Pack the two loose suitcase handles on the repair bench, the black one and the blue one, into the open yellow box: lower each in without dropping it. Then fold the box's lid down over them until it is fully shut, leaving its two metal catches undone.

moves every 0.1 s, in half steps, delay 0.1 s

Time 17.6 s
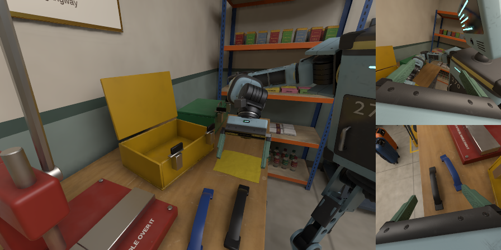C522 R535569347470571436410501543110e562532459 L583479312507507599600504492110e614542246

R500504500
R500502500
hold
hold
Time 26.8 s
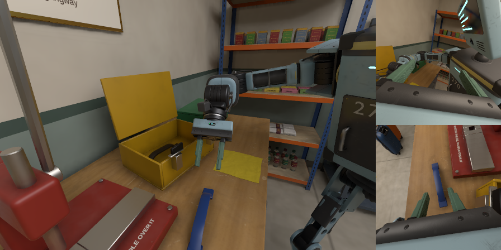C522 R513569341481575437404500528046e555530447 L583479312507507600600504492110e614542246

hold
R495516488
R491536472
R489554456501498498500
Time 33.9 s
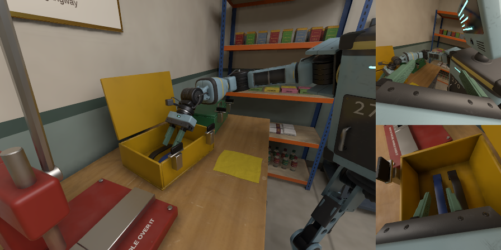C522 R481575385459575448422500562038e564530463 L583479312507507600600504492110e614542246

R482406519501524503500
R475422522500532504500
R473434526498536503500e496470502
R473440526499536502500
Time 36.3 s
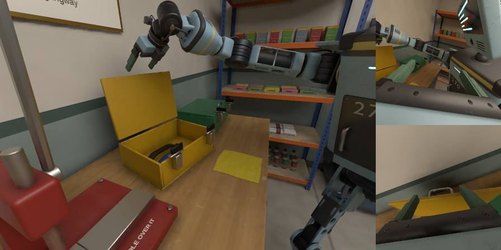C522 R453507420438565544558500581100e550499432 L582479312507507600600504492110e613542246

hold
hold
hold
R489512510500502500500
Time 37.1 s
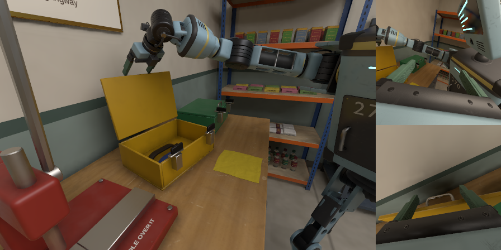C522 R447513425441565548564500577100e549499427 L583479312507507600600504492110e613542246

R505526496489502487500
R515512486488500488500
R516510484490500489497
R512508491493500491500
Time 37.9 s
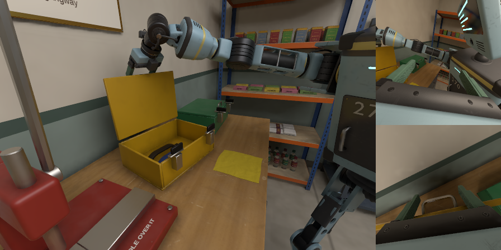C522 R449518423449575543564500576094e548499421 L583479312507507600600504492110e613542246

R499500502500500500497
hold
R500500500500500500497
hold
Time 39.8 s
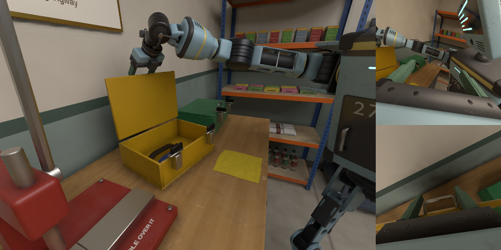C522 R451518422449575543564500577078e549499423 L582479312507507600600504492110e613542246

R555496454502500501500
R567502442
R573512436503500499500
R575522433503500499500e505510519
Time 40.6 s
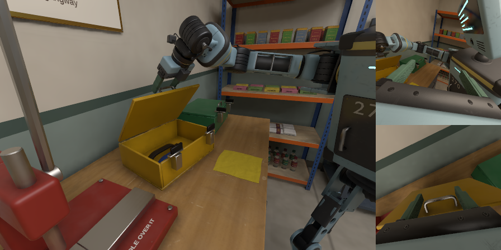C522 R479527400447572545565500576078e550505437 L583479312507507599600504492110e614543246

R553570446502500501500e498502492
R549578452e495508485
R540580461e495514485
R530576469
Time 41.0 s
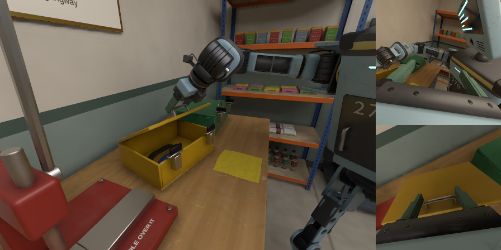C522 R489540391446570546565500576078e550506437 L583479312507507599600504492110e614542246

R520564477
R512548484
R507538488
R503530490500500500500
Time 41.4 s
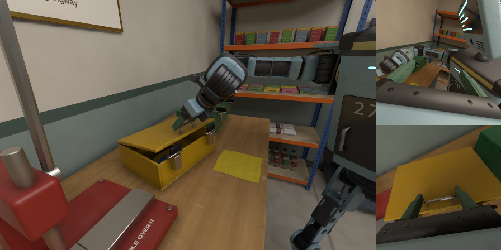C522 R494555386446571545564500577078e549511435 L583479312507507599600504492110e613542246

R502522492
R500516493
R500512493
R499508495
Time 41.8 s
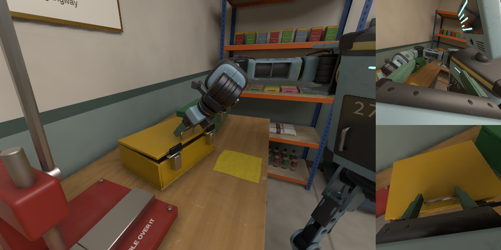C522 R495560386446571545565500576078e549514434 L583479312507507599600504492110e613542246

R499506495
R499506495
R499506495
R498504496
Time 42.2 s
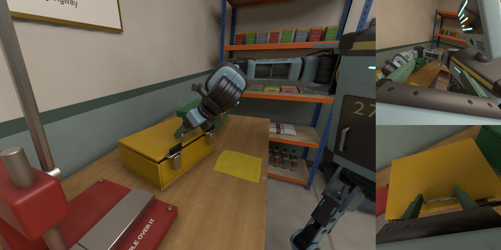C522 R495561385446571545565500576078e549515434 L583479312507507599600504492110e613542246

R498504496
R498504496
R498504496
hold
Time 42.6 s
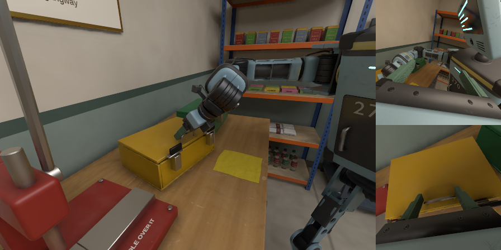C522 R495562385446571545565500576078e549515434 L583479312507507600600504492110e613542246

R498500496
hold
hold
R498498496500500500518
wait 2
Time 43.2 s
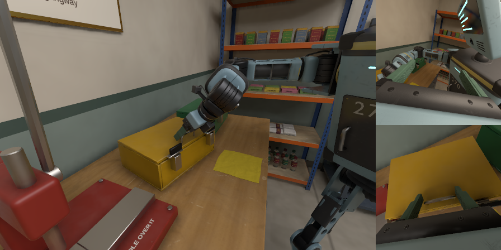C522 R495563385446571545565500576086e549515434 L583479312507507599600504492110e613542246

hold
R501490498500500500514
R506472494
R512448488e500460493
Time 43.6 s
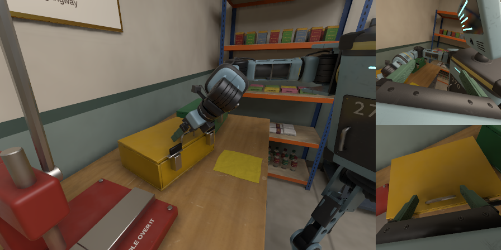C522 R495562385446571545565500576110e549515433 L582479312507507600600504492110e613542246

R517424482e502428489
R518416481e505412487
R517422482e510416487
R515434486e512430488
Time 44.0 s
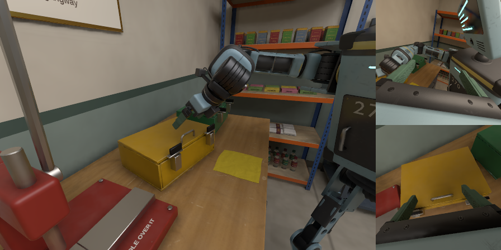C522 R498550382446571546565500576110e549502431 L583479312507507599600504492110e614542246

R512446488498498499500e512442491
R507468492e509462493
R504484498500500500500
hold
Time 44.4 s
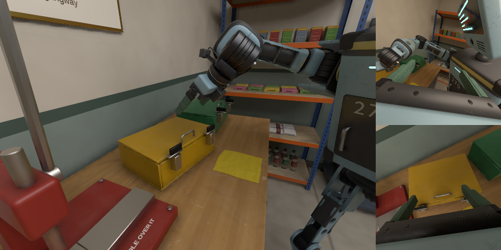C522 R501536380446571545564500577110e552489429 L583479312507507600600504492110e614542246

hold
hold
hold
hold
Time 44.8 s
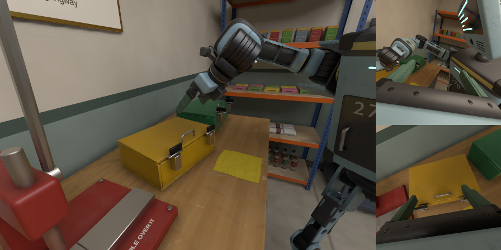C522 R501536380446571545564500577110e552489429 L583479312507507600600504492110e613542246

hold
hold
hold
hold
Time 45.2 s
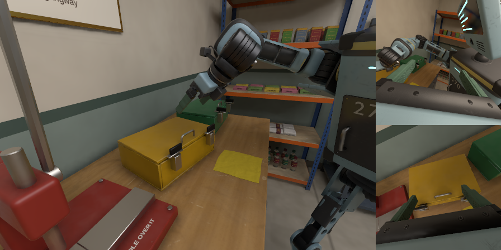C522 R501536380446571545564500577110e552489429 L583479312507507600600504492110e613542246

done
